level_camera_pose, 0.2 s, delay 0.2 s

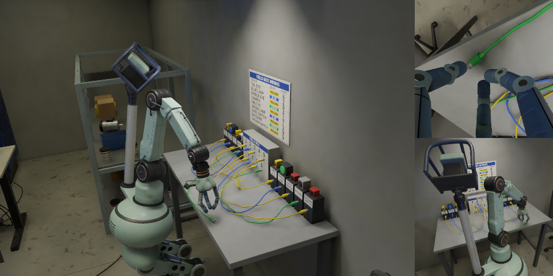R -44 875 1361, 15 97 -20, 63 6 77, 20, tips 0 -34 147, 8 4 146, -9 5 147. Base. Camera 937, -3 37 93, 100 7 0
R489719590515597480563506577020t500500500i500500500m500500500 B500500500

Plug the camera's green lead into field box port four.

R490729589515597480564506576020t500499500
